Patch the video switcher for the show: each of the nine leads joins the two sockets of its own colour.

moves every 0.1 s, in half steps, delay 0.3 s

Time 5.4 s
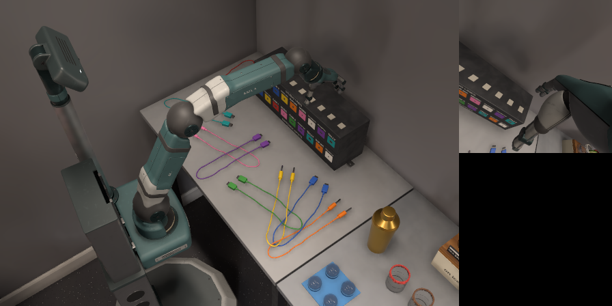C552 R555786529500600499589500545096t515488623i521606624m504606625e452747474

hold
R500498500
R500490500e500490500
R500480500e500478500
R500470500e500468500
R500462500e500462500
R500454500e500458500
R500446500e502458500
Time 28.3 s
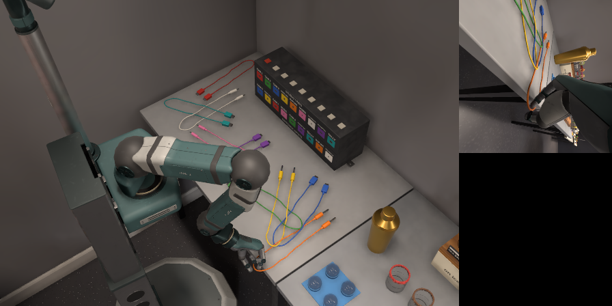C552 R495874424512586451597500523005t515533624i516561625m507543573e495745427

Rt500505500
Rt500505500i500495500
Rt500505500i501494500
Rt500504500
Rt500505500i501494499
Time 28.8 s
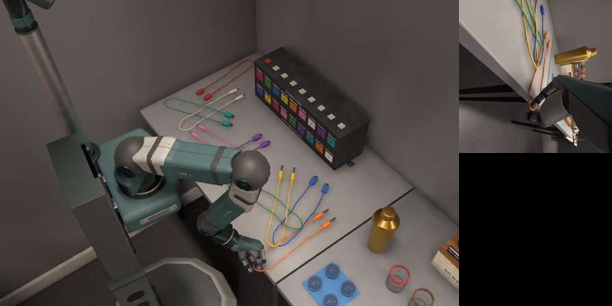C552 R495874424512586451597500523001t515535624i516559626m507543574e495745427

Rt500506500i501493499
Rt500507499i501493498
Rt500506499
Rt500506498
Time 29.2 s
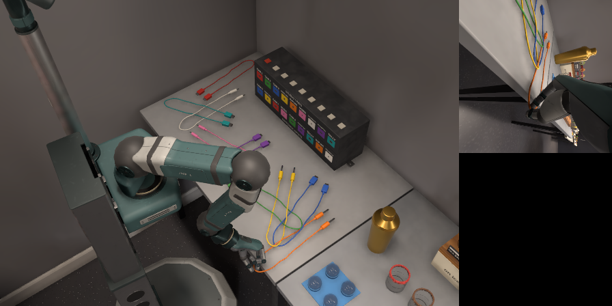C552 R495874424512586451597500523000t515539625i516555626m507543574e495745427

Rt501510496i502489496m500500497
Rt501512496i502487496
Rm500500497
Rm500500497
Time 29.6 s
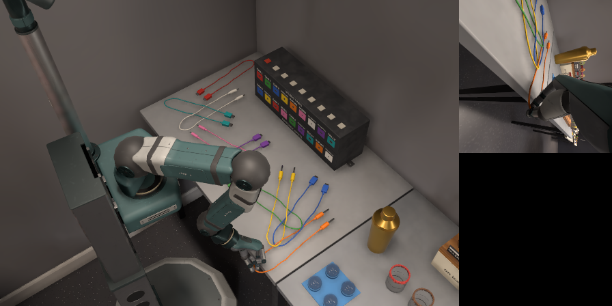C552 R495874424512586451597500523000t515540625i516555626m507543574e495745427

Ri502488496m500500497
Rt500513496m500500497
Rm500500497
R500498500m500500497
R504484502499498504500m500500497
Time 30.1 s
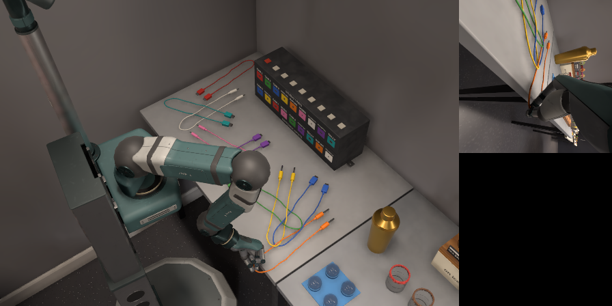C552 R495874424512586451597500523000t516540625i517553626m507543569e495745427

R509464505499494508500m500500497
R521434511498486516500m500501498
R530408518497480522500m500501498
R537396523499478522500
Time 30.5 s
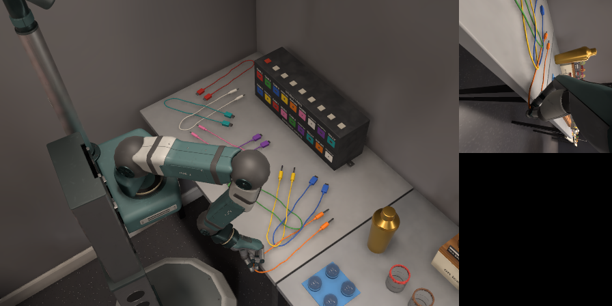C552 R496871424511587451597502524000t515539626i517552626m507544565e494739428

R543396528499480520500m500501499
R545398530500482516500
R543398530500482514500
R541396527499484508500
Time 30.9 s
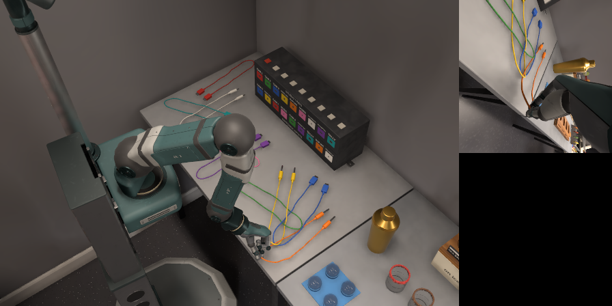C552 R502852428505587451591516538000t515540626i517551626m507545563e480708439

R537396525498488502500
R535394523499490496500
R536394521499492494500
R534394519499494492500
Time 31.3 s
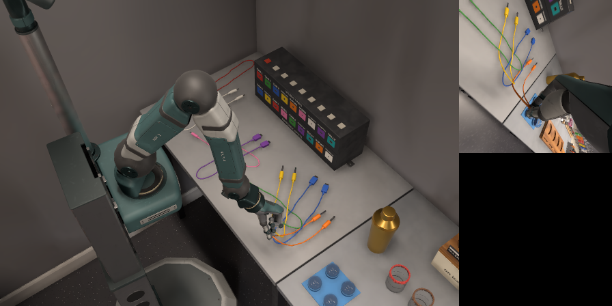C552 R511830434505587451584523548000t515540626i517551626m507545563e458690449

R532394518500496488500
R530394518502498488500
R530398516502498488500
R525418511501498490500
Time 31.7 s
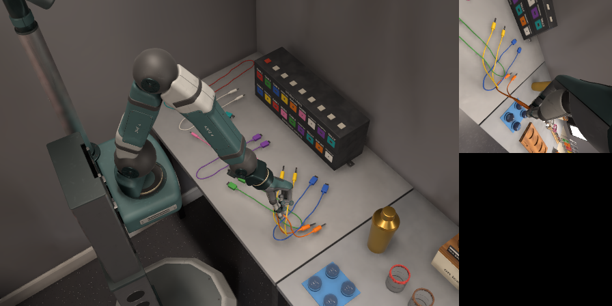C552 R519806438512586450583519553000t515540626i517551626m507545563e438681453

R517444508501498492500
R509470505
hold
R500500500500500500500
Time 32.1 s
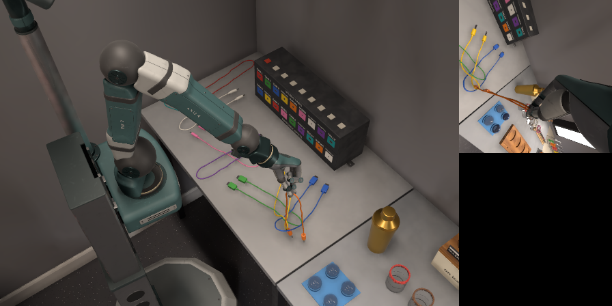C552 R524787441520585451583512554000t515540626i517551626m507545563e425679455

hold
hold
hold
hold
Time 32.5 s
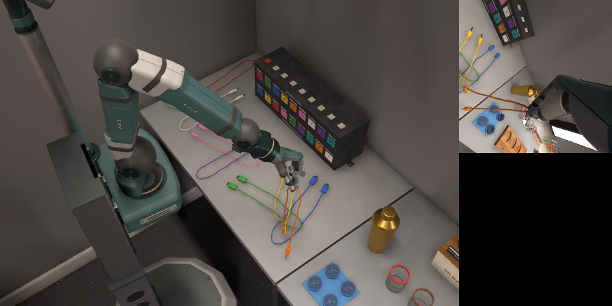C552 R525784442521585451583511555000t515540626i517551626m507545563e424679455

hold
hold
hold
hold
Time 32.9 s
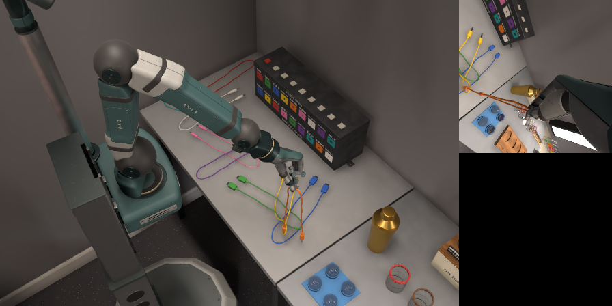C552 R525785442521585451583511555000t515540626i517551626m507545563e424679455

hold
hold
hold
hold
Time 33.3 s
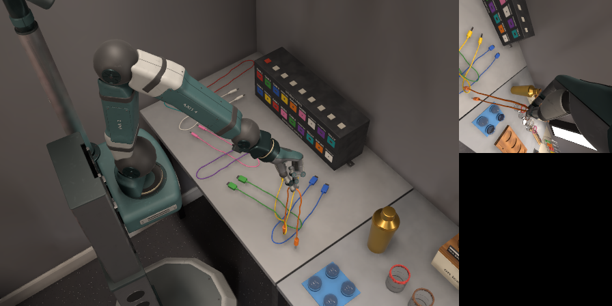C552 R525785442521585451583511555000t515540626i517551626m507545563e424679455

hold
hold
hold
hold
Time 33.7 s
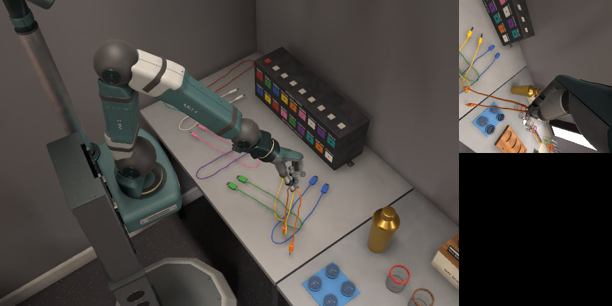C552 R525785442521585451583511555000t515540626i517551626m507545563e424679455

hold
hold
hold
hold
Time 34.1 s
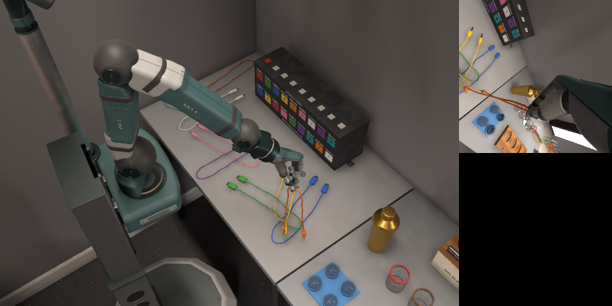C552 R525785442521585451583511555000t515540626i517551626m507545563e424679455

hold
hold
hold
hold
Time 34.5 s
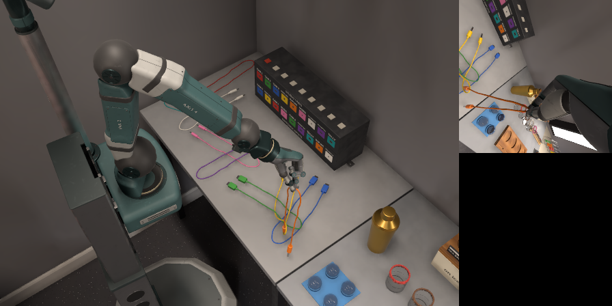C552 R525785442521585451583511555000t515540626i517551626m507545563e424679455

hold
hold
hold
hold
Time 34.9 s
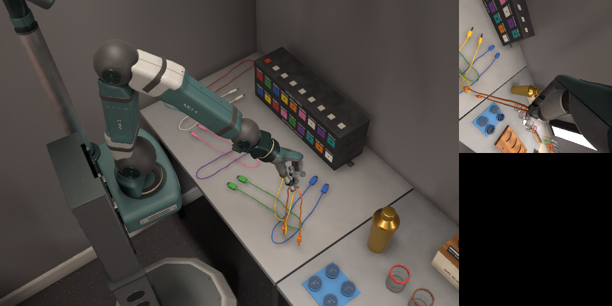C552 R525785442521585451583511555000t515540626i517551626m507545563e424679455

hold
hold
hold
hold
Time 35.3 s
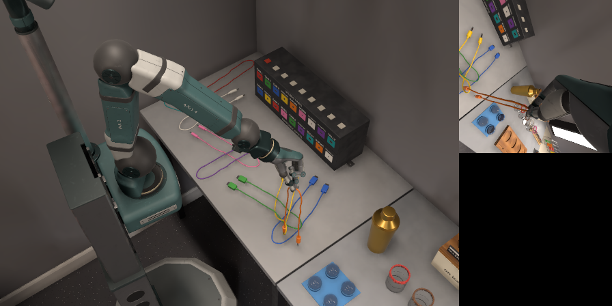C552 R525785442521585451583511555000t515540626i517551626m507545563e424679455

hold
hold
hold
hold
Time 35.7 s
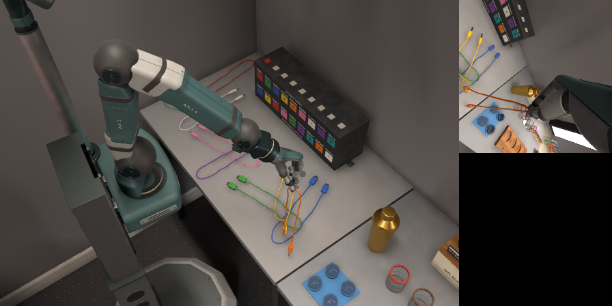C552 R525785442521585451583511555000t515540626i517551626m507545563e424679455

hold
R497500508
R494498517502498500500
R486498532502494500500
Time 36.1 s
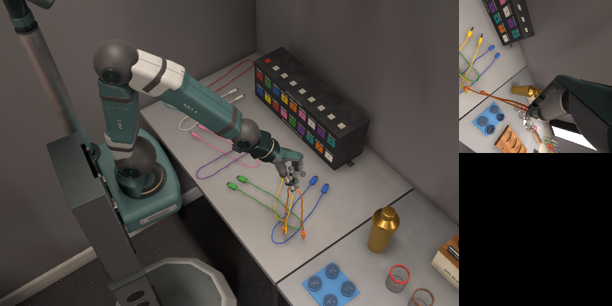C552 R525785442521585451583511555000t515540626i517551626m507545563e424679455

R480498546504492501500
R479494554506492499500
R481492554506492499500
R487486553506492501500
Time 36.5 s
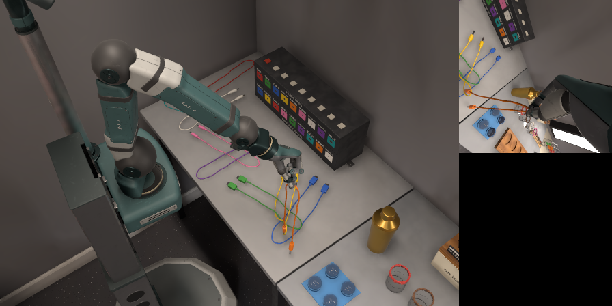C552 R524784445522585452582511556000t515540626i517551626m507545563e422679456

R491478551508494501500
R498470548508496501500
R504466545508496501500
R506474535
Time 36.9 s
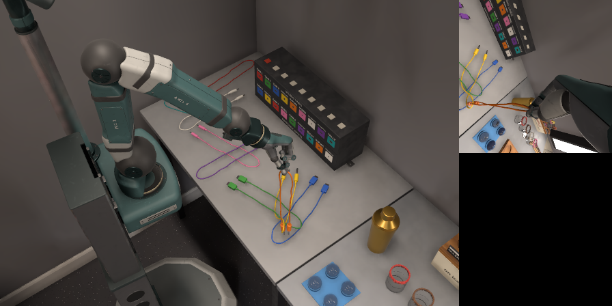C552 R520782458525587458578508562000t515540626i517551626m507545563e416679456

R503486523504498501500
R501492510
hold
hold
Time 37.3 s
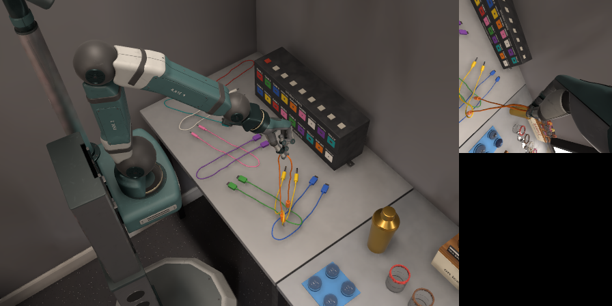C552 R520776466525589462577505564000t515540626i517551626m507545563e413679456

hold
hold
hold
R500500500
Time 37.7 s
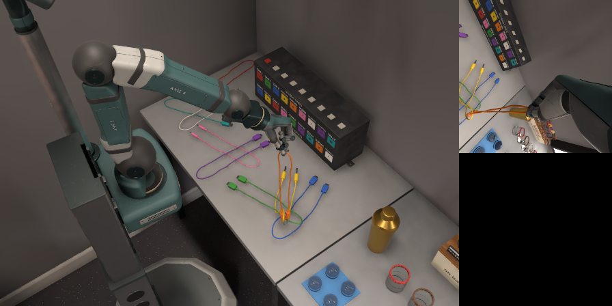C552 R520776467525589463577505564000t515540626i517551626m507545563e413679456

hold
hold
hold
hold
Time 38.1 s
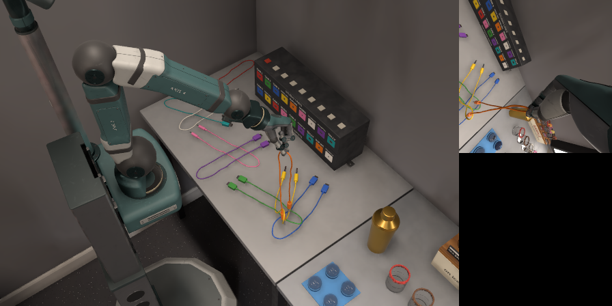C552 R520776467525589463577505564000t515540626i517551626m507545563e413679456

hold
hold
hold
hold
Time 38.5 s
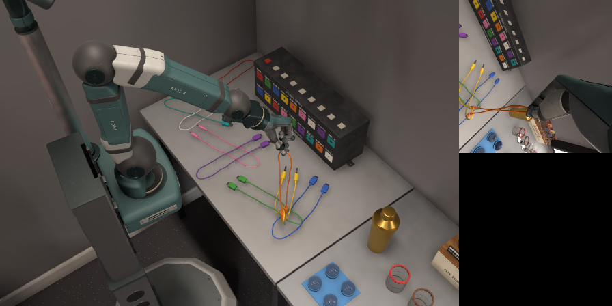C552 R520776467525589463577505564000t515540626i517551626m507545563e413679456

hold
hold
hold
hold
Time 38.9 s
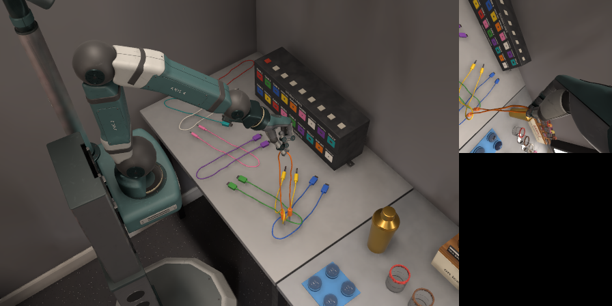C552 R520776467525589463577505564000t515540626i517551626m507545563e413679456

hold
hold
hold
hold
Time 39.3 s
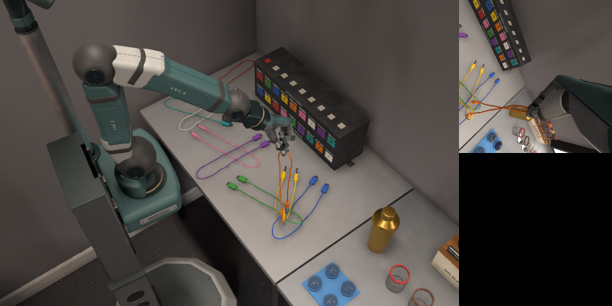C552 R520776467525589463577505564000t515540626i517551626m507545563e413679456

hold
hold
hold
hold
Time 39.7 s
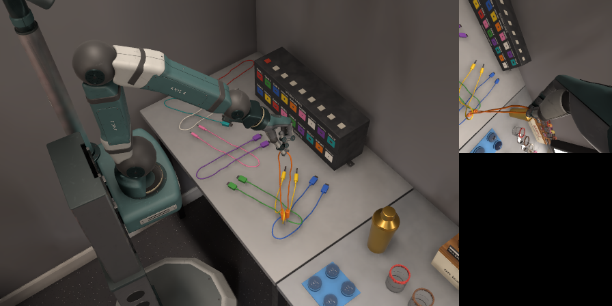C552 R520776467525589463577505564000t515540626i517551626m507545563e413679456

hold
hold
hold
hold
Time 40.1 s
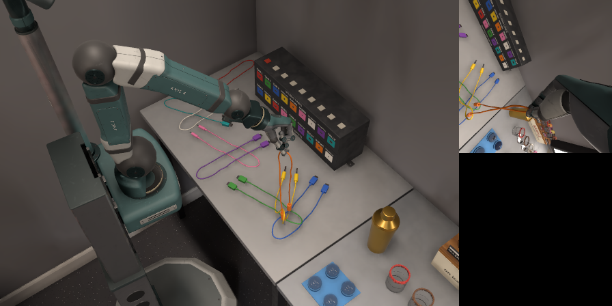C552 R520776467525589463577505564000t515540626i517551626m507545563e413679456

hold
hold
hold
hold
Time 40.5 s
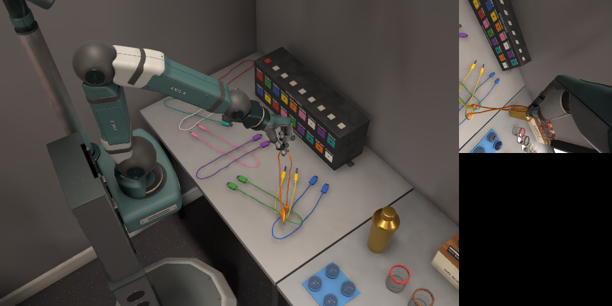C552 R520776467525589463577505564000t515540626i517551626m507545563e413679456

hold
hold
hold
hold
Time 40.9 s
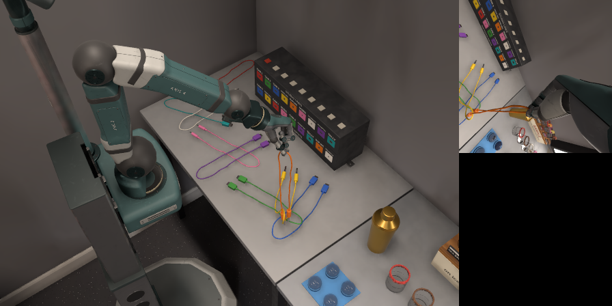C552 R520776467525589463577505564000t515540626i517551626m507545563e413679456

hold
R491510523504500501500
R480520548510498501500
R472526563512496504500
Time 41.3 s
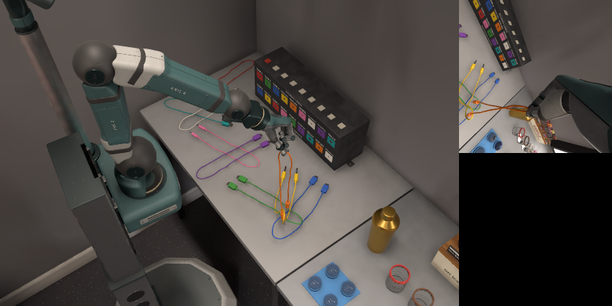C552 R520776467525589463577505564000t515540626i517551626m507545563e413679456

R471526565512494504500
R477520551510496501500
R486512532506498501500
R492504517
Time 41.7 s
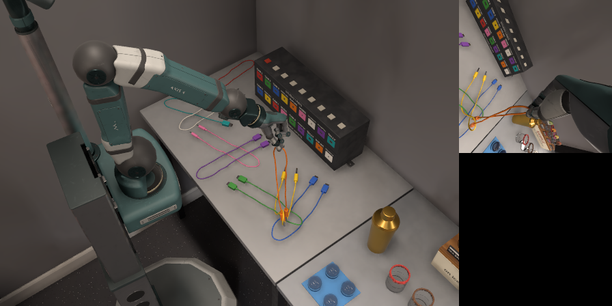C552 R516780477525592469575502566000t515540626i517551626m507545563e414679455

hold
R499500504502500500500
hold
hold
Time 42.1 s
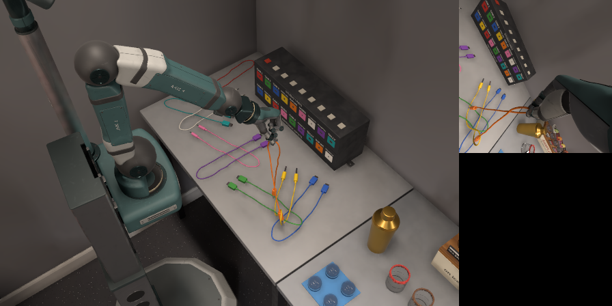C552 R513782483525593473574500567000t515540626i517551626m507545563e414679455

hold
hold
hold
hold
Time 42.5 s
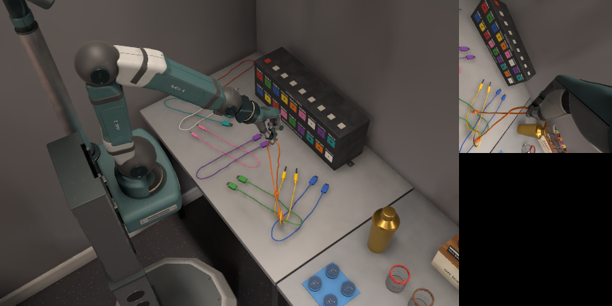C552 R513782483525593473574500567000t515540626i517551626m507545563e414679455

hold
hold
hold
hold
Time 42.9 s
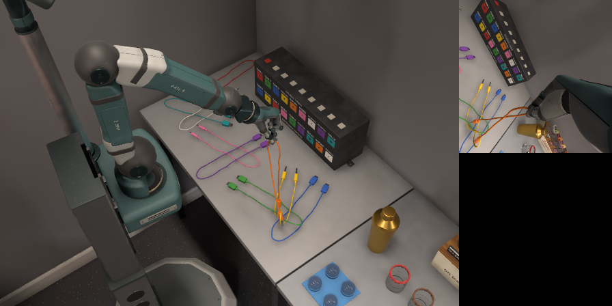C552 R513782483525593473574500567000t515540626i517551626m507545563e414679455

hold
hold
hold
hold
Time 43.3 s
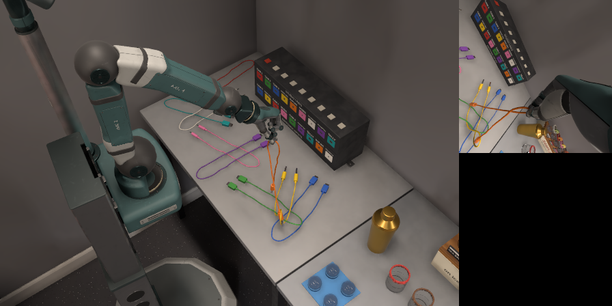C552 R513782483525593473574500567000t515540626i517551626m507545563e414679455

hold
hold
hold
hold
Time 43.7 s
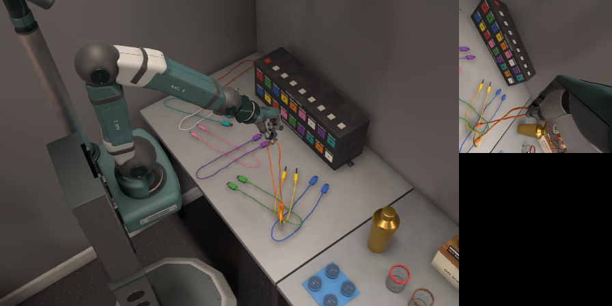C552 R513782483525593473574500567000t515540626i517551626m507545563e414679455

hold
hold
hold
hold
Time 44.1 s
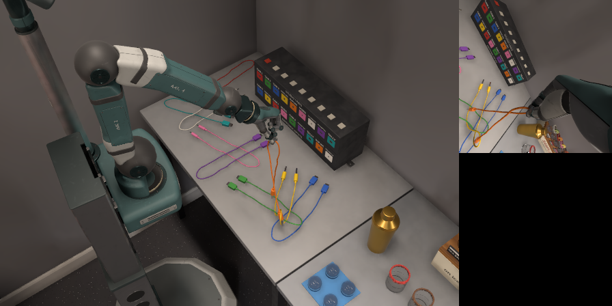C552 R513782483525593473574500567000t515540626i517551626m507545563e414679455

hold
hold
hold
hold
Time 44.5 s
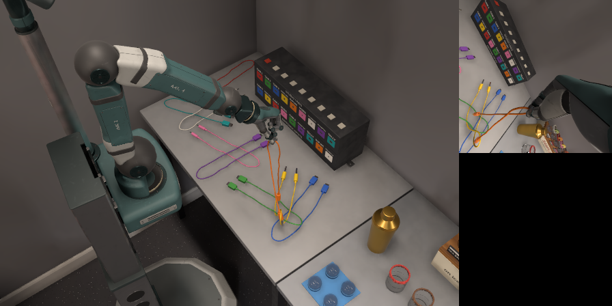C552 R513782483525593473574500567000t515540626i517551626m507545563e414679455

hold
hold
hold
hold
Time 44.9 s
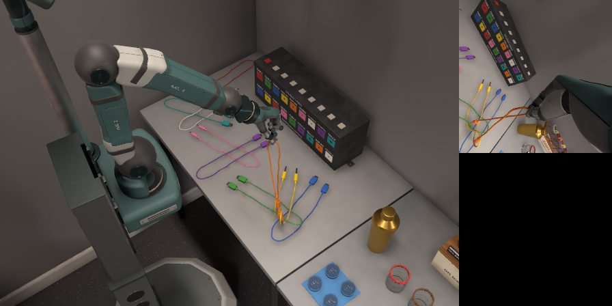C552 R513782483525593473574500567000t515540626i517551626m507545563e414679455

hold
hold
hold
hold
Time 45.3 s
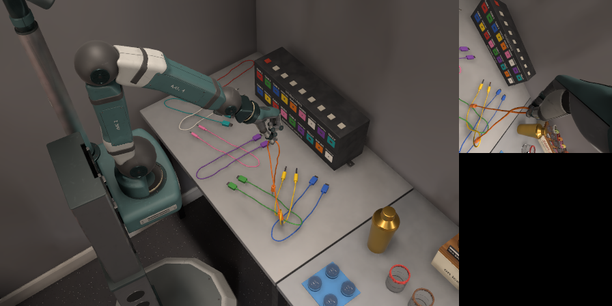C552 R513782483525593473574500567000t515540626i517551626m507545563e414679455

hold
hold
hold
R504502484496500499500
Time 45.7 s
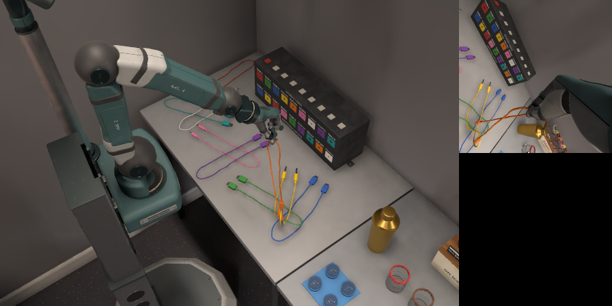C552 R513782483525593473574500567000t515540626i517551626m507545563e414679455

R511506465494502499500
R518512438490506499500
R525514415486508498500
R529516403484510498500
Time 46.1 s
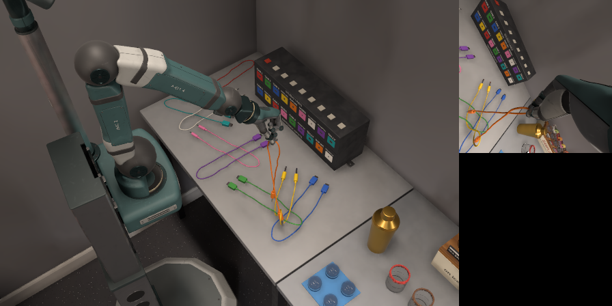C552 R514783481525593472574500567000t515540626i517551626m507545563e415679455

R529518401484510498500
R531520403484508498500
R536526410484506498500
R548540428488506498500
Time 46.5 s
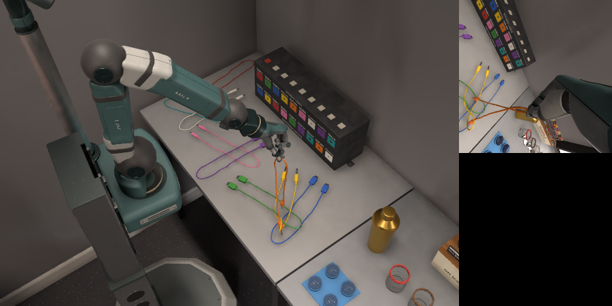C552 R519786463524589462578506562000t515540626i517551626m507545563e420679456

R557554447492504499500
R565564468
R570566487
R571564509504500501500
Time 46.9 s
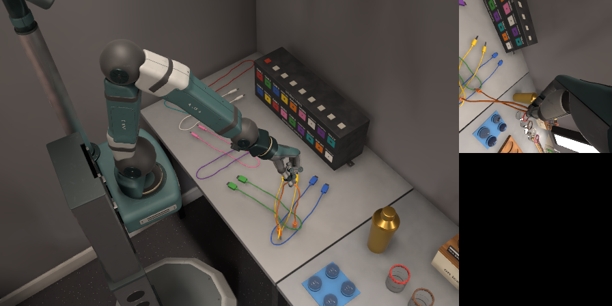C552 R528793447522585453581510557000t515540626i517551626m507545563e436681455

R573560530506500499500
R573558540508500499500
R573558542508500499500
R571552542508500497500
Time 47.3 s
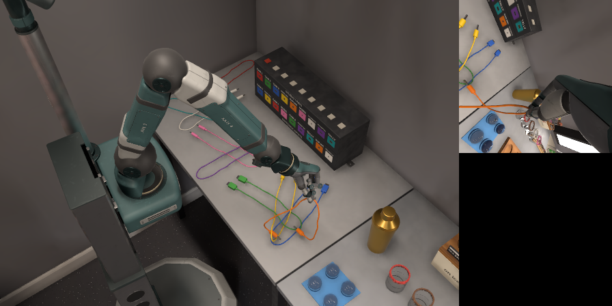C552 R540805445522585453582511557000t515540626i517551626m507545563e453686454

R564538538508502497500
R542498532
R523454525504500499500
R508420519
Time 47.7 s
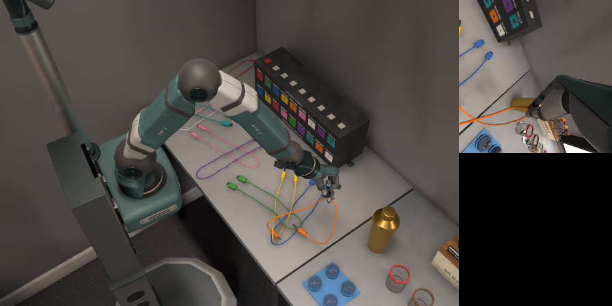C552 R558818454522588458582507557000t515540626i517551626m507545563e473699457

R502406514504500501500
R506400515504502501500
R510404515504502501500
R509426511
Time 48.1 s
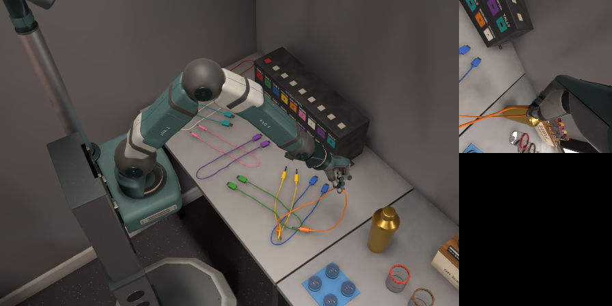C552 R562810458522589460582505557000t515540626i517551626m507545563e469696458

R505454507502500500500
R505478505
hold
hold
